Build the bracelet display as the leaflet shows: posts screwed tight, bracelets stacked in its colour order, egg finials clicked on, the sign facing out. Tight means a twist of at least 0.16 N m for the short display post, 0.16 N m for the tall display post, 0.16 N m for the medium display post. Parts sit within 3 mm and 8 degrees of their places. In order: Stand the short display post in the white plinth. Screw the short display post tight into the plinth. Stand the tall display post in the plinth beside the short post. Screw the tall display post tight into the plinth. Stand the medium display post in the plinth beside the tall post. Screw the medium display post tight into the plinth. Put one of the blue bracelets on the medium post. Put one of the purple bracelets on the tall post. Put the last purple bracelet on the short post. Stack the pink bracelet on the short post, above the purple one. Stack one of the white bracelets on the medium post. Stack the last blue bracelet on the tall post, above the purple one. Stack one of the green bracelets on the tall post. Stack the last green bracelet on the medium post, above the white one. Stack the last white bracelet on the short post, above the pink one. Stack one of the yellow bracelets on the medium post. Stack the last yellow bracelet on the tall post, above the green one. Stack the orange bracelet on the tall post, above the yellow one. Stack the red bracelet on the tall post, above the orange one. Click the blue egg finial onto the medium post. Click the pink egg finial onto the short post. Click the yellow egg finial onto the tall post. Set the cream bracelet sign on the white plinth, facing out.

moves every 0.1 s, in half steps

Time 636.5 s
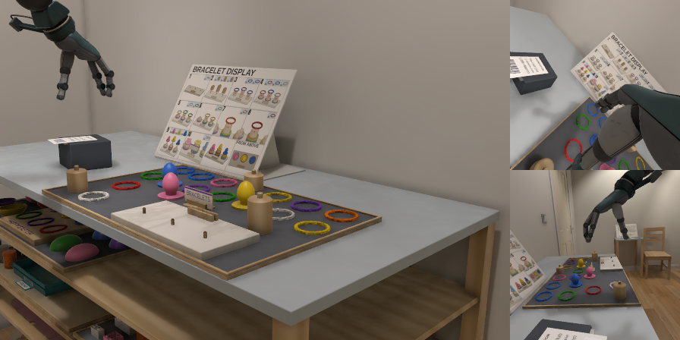C513 R406528558500600500560500580096t515488623i521606624m504606625e339465462

hold
B504500497
B515500488
B530499476
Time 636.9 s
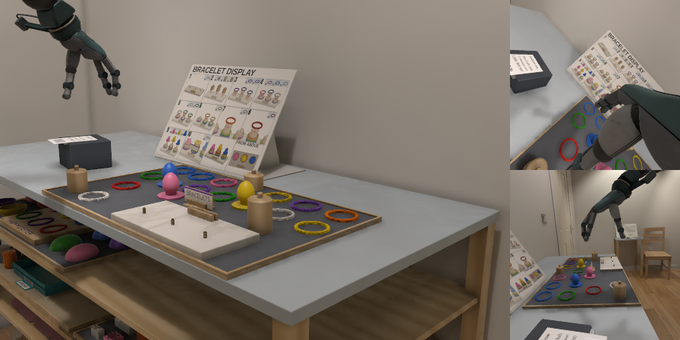C513 R412528557500600500562500579096t515488623i521606624m504606625e342465462

B543499466
R506502499 B553498459
B558498455
B560497454
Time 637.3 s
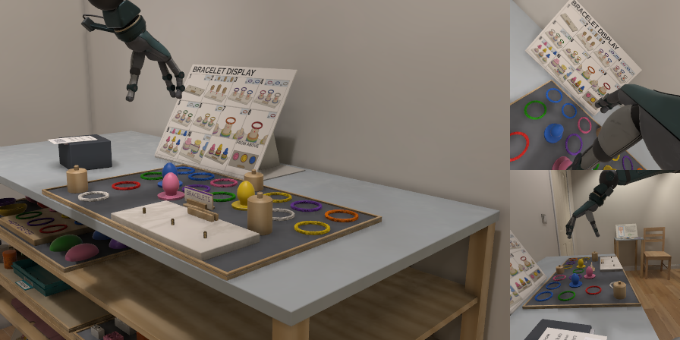C513 R451528548500600500571500570096t515488623i521606624m504606625e367465463

B556498457
B549498463
B537499471
B524499481
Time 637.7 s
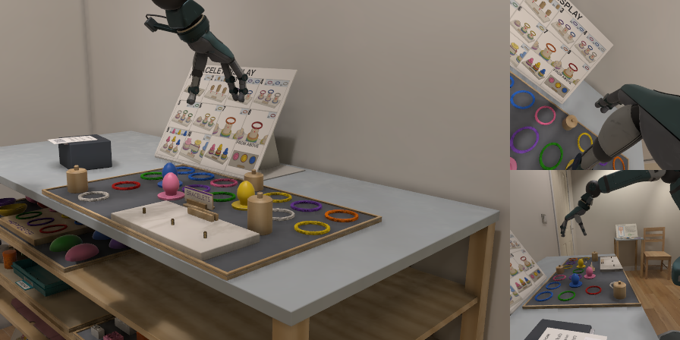C513 R482529537499600500578500562096t515488623i521606624m504606625e391465461

R494498501
hold
hold
hold
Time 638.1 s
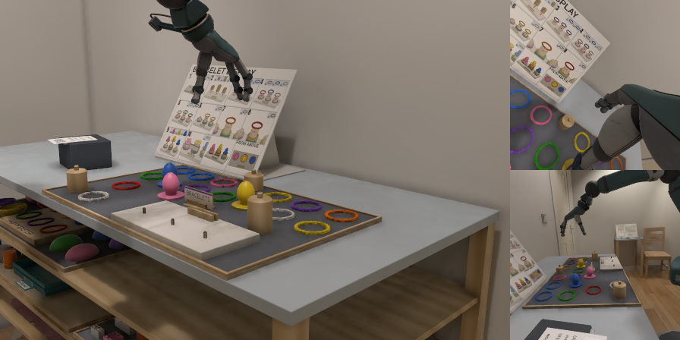C513 R483528537500600500578500562096t515488623i521606624m504606625e394465460

hold
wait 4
Ri501500500
Ri502500500m501500500
Ri502500500m502500500
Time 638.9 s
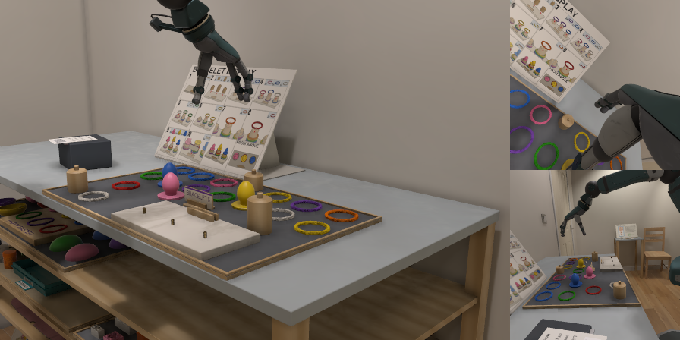C513 R483528536500600500579500562096t515488623i523605624m505606625e394465460

Rm502500500
hold
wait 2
R502502502t500501500i501499500m500499500
R510510513t500511501i501485501m500488500
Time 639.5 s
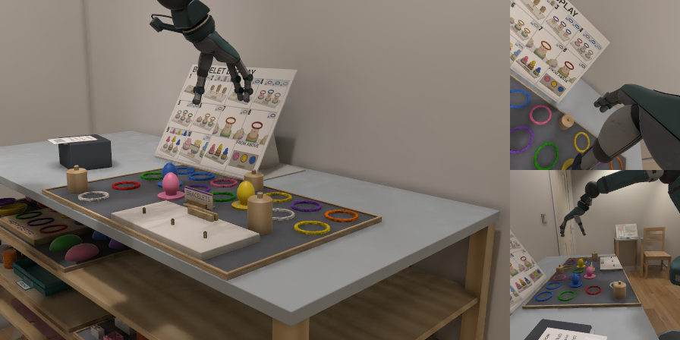C513 R483529537500600500579500562096t515489623i524604625m506606625e394465461

R520522523500498500500t500512501i500485501
R530542534t500515501i500487500m500488500
R535558539500498500500t500513500i500490500m500488500
R537568541t500506500i500495500m500489500
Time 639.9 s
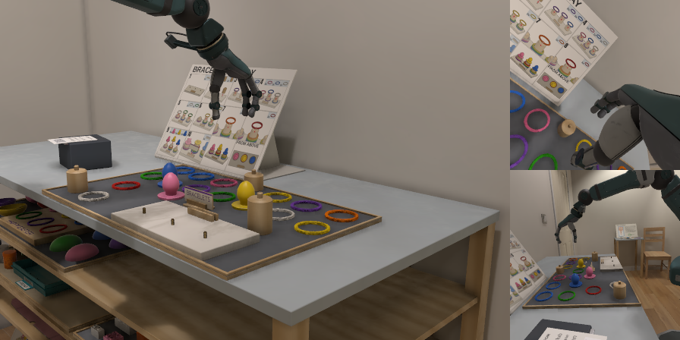C513 R490539544499600500578501563066t515507624i524586625m506589625e401471467

R535572539500498498500t500505500i500495500m500495500
R532574535t500501500i500499500
R530572536502498498500t500510500i500496500m500497500
R527568530t500502500i500499500m500498500
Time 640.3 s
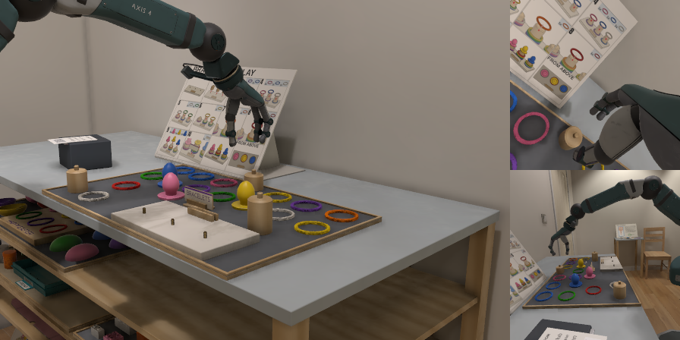C513 R497554552500600500577500564056t515512625i524582625m506584625e410481475

R522562525t500509500i500495500m500494500
R515548516t500498500i500501500m500499500
R507532509
R503516504500500500500m500502500
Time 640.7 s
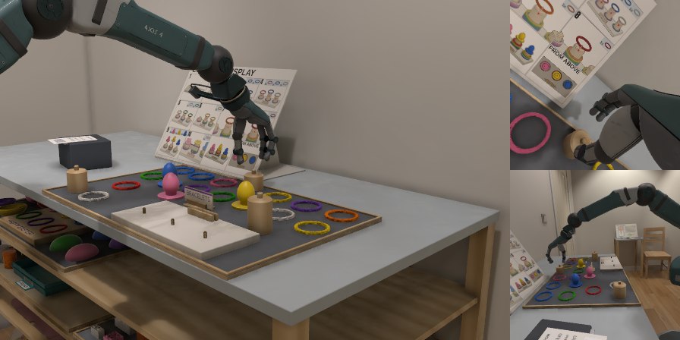C513 R499564555500600500577500564055t515512625i524582625m506582625e414488479

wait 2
Rt500499500
R502502498
R504512489
R507524483500502500500
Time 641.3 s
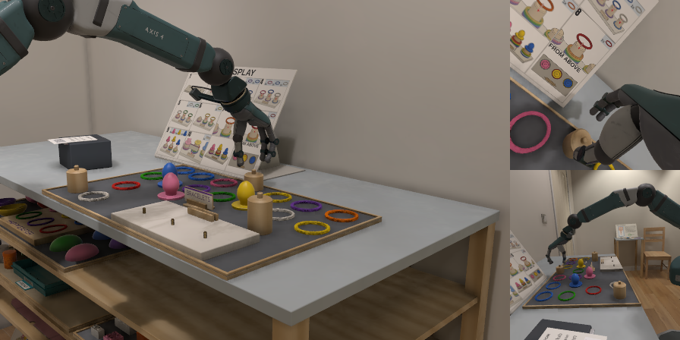C513 R500565555500600500577500564057t515511625i524583625m506583625e415488479

R506534487
R503540495
R500536498500500500500
R500524500
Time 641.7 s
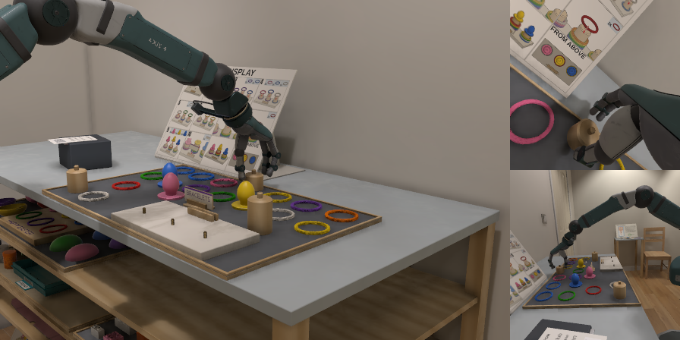C513 R501573553500600500577500563057t515511625i524583625m506583625e416490479

R500510500
hold
hold
Rt500505500i500495500m500495500
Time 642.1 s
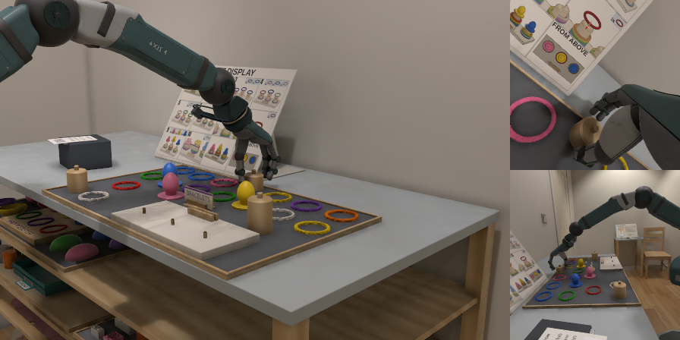C513 R501574553500600500577500563057t515511625i524583625m506583625e417491480

hold
Ri500495500m500495500
Rt500504500i500495500m500495500
Rt500504500i500495500m500495500
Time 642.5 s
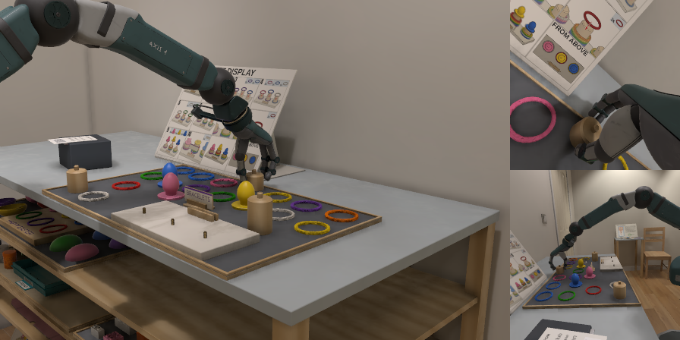C513 R501574553500600500577500563045t515516625i524576625m506576625e417491480

Rt500504500i500495500m500495500
Rt500504500i500495500m500495500
Rt500499500i500495500m500495500
Rt500503499i500499499m500498499
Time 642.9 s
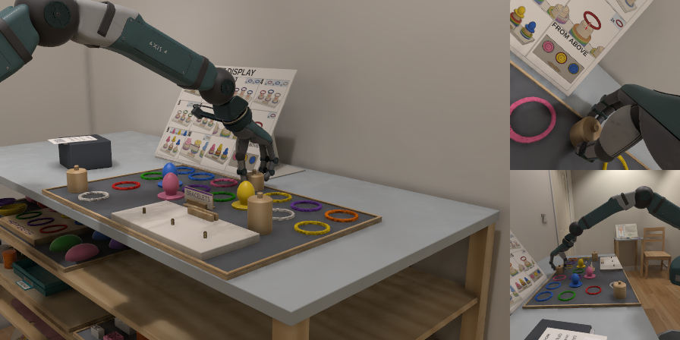C513 R501574553500600500577500563040t515516625i524571626m506571626e417491480

Rt501512498i499496499m500496498
Rt501521496i499494499m500494498
Rt501521495i499491498m500492497
Rt501520496i499490498m500490497
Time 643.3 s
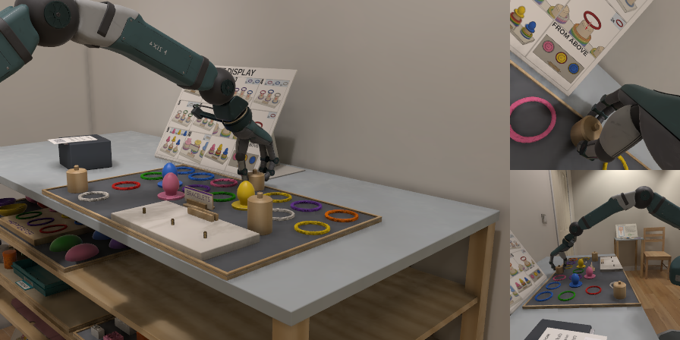C513 R501574553500600500577500563037t515520624i524572625m506572625e417491480

Ri499489498m500489497
hold
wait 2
R500494500
R499484496
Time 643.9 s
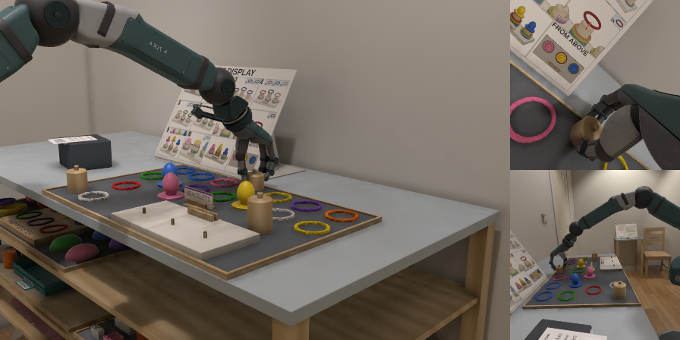C513 R501574553500600500577500563037t515520624i524571625m506571625e417490479

R497464482500502500500
R494446462500504500500
R490444437500508500500
R487454417500510500500
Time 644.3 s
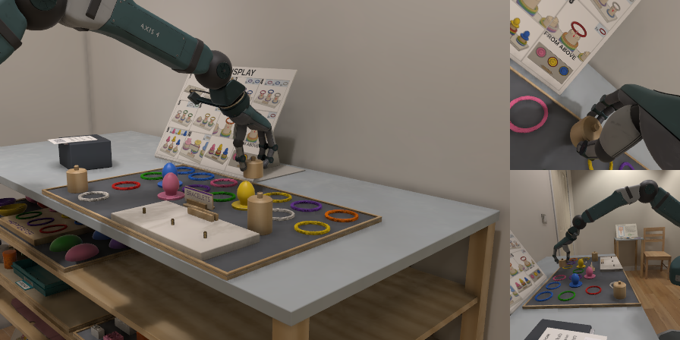C513 R499564545500600500579500561037t515520624i524571625m506571625e413483474

R485466405500512500500
R486474401498512500500t502521496
R486482399498512502500
R486486399498514502500
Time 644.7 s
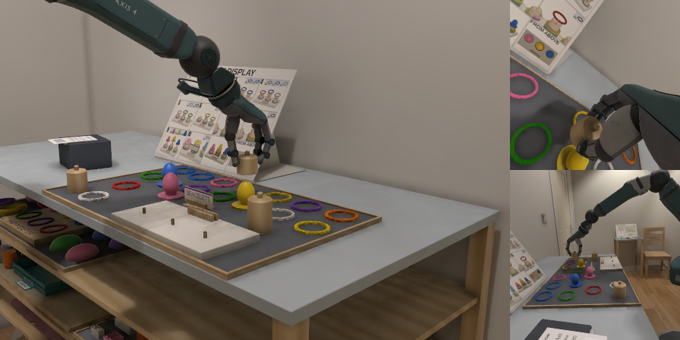C513 R496558525501600500584499554037t515520625i524571625m506571625e405471462

R486490397498514502500
R485492395500516500500
R485496395500516500500
R485498395498516500500
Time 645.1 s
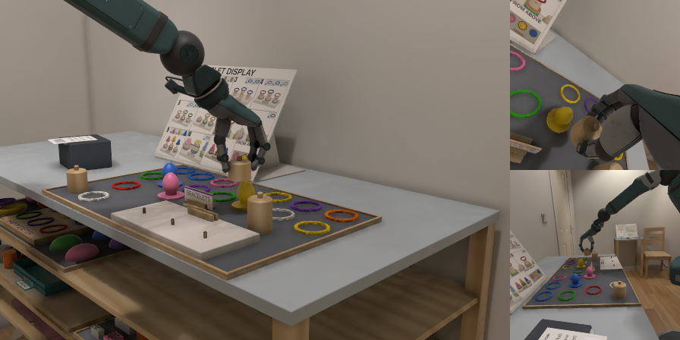C513 R493557503501600501590499543037t515520625i524571626m506571625e397464452

R486502397498516502500
R488504397498518502500
R487508395498520500500
R485512395498520500500
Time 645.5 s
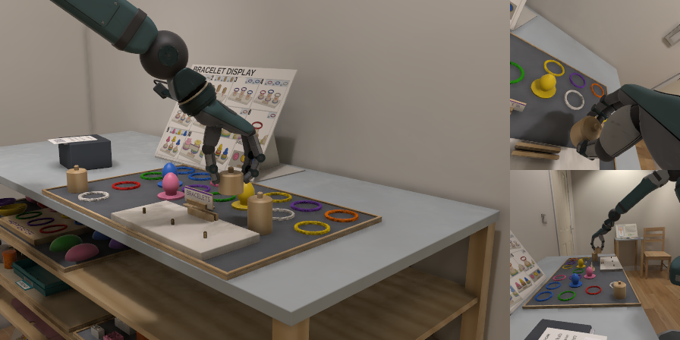C513 R489558482500600501595500531037t515520625i524571626m506571625e391461445

R487518403498518500500t503520495
R491520416498516500500
R495524440498512500500
R496522462500508500500
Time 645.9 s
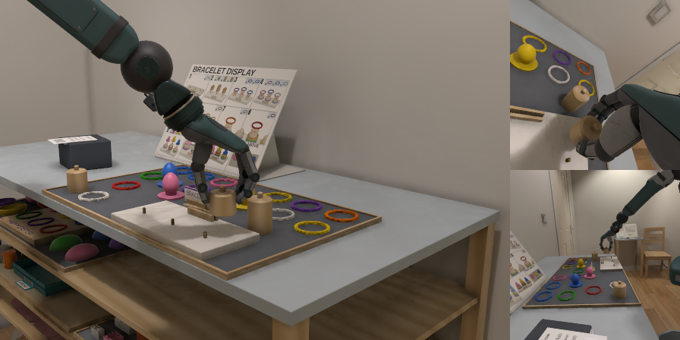C513 R487562465500600500598500520037t516520624i524571626m506571625e388460441

R499514480
R501504492
hold
hold
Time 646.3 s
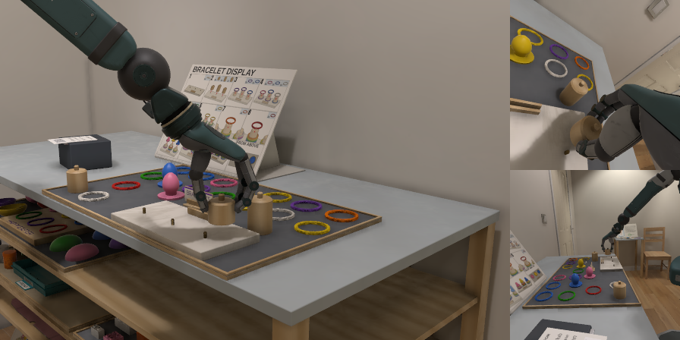C513 R487564463500600500598500518037t516520624i524571626m506571625e388460441

R475508494
R454514491
R465512493
R488512498
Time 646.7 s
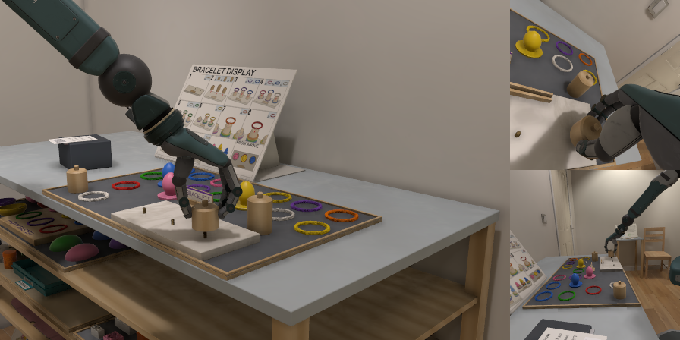C513 R480566462501600500598499518037t516520624i524571626m506571625e385459440

R500514500
R500514500
R500514500
R500514500
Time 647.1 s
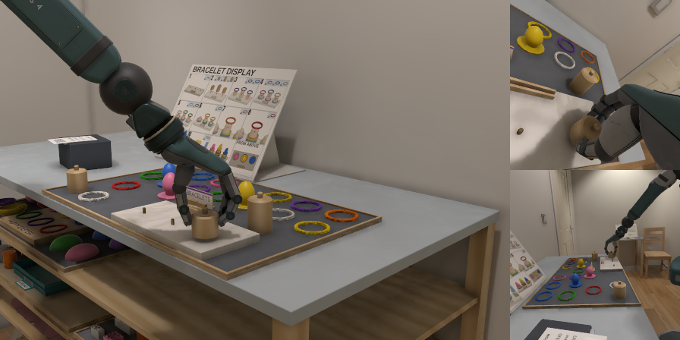C513 R480569462500600500598500518037t516520624i524571626m506571625e386459440

R500508498506510501500
R501504496514522502500
R501504496519528503500
R499504494520530501500
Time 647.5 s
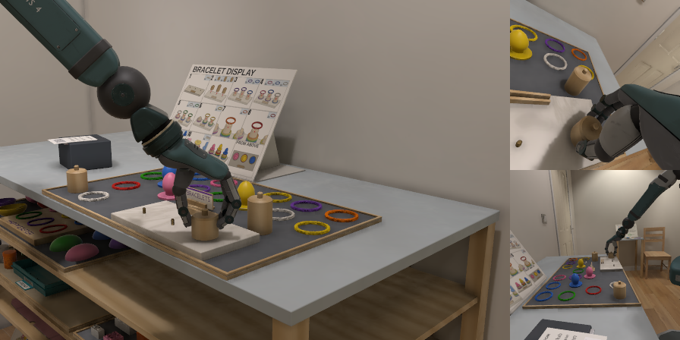C513 R480570462500599511600500503036t516519624i524571626m506571625e387459440

R499504494520530501500
R499504494520528499500
R497504494520528497500
R497504496522526497500
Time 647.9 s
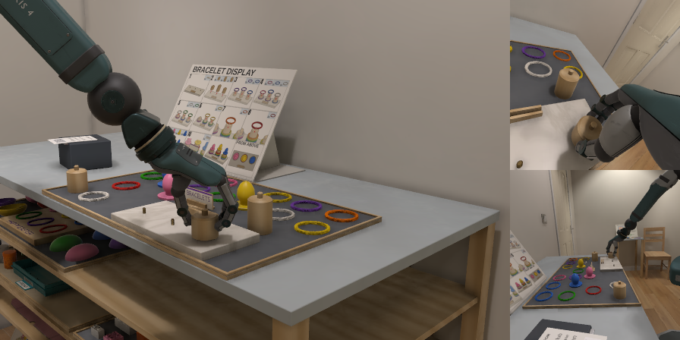C513 R480570461505596526598500482036t516519624i525571626m506570625e386459440

R497504496522526497500
R497504496521524495500
R497504496514516496500t500521495m500492498
hold
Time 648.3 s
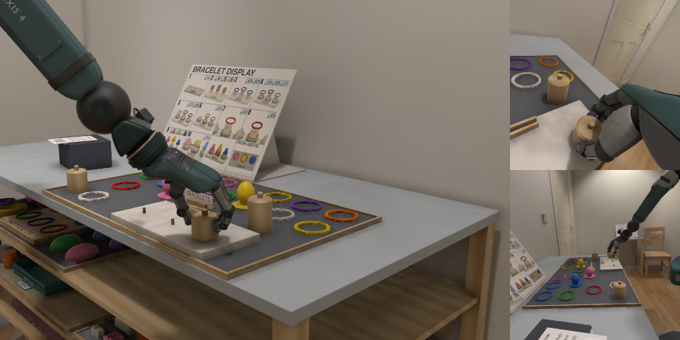C513 R480570461512593536595500469036t516519624i525571626m506570625e385459439

R500502500
hold
Rt500516497i498492498m500494499
Rt500505499i499497499m500498499
Rt500499500i500501500m500501500
Rt500497500i500503500m500503500
Rt500495500i500505500m500505500
Rt499495500i500507500m500507500
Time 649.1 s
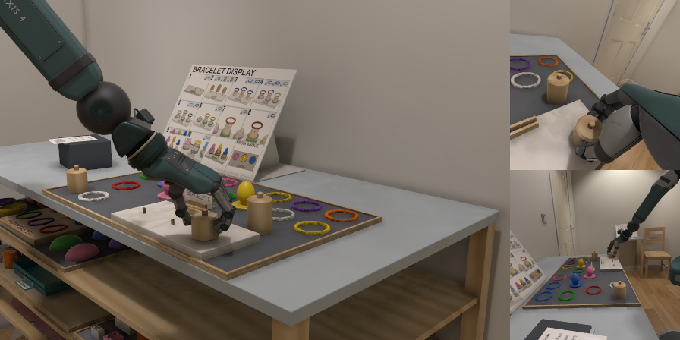C513 R480570461512593536595500468043t516516624i524574626m506574625e385459439

Rt499498500i500505500m500505500
Rt499501500i499502500
R500500500498498500500
R503498504490490504500
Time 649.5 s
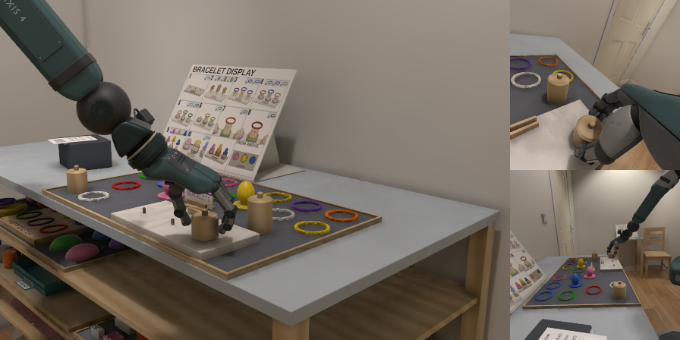C513 R480570461512593535595500469049t515515624i524579626m506579625e385459439

R505496505483480505500
R503496506479474505500
R503496506478474503500
R501498506480474503500
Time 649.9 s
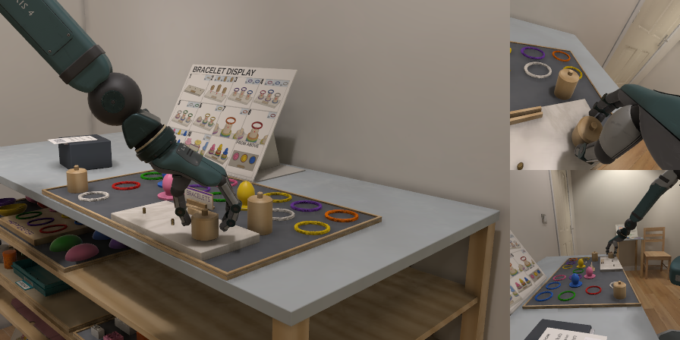C513 R480570461504597523599500486049t515515624i524579626m506579625e386459440

R501498506480474501500
R501498506480472501500
R501498504480472501500
R501498504482472499500
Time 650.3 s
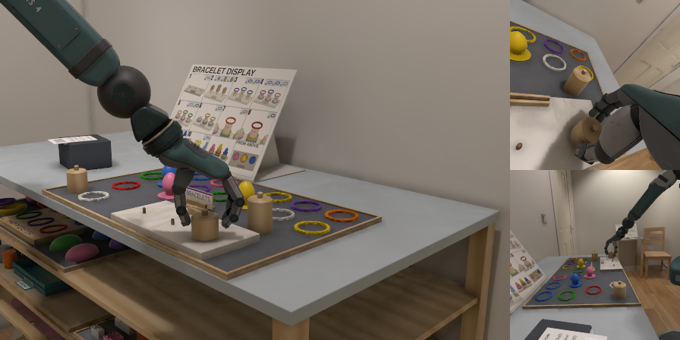C513 R480569462499600508600500507049t515515624i524579626m506579625e387459440

R501498506484474499500
R508498515489482498500
R516500524496490499500
R521500529500494500500
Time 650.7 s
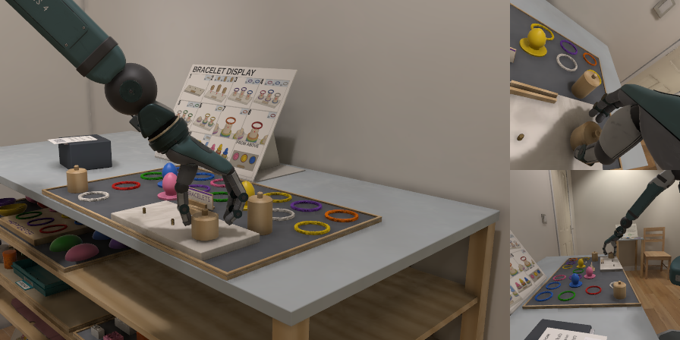C513 R482569464500600500598500521052t515511624i524579626m506579625e389460441

R519498533500494500500t500505500
R493500530500494500500t500509500
R462500518502494500500t499510500
R441498499502498500500
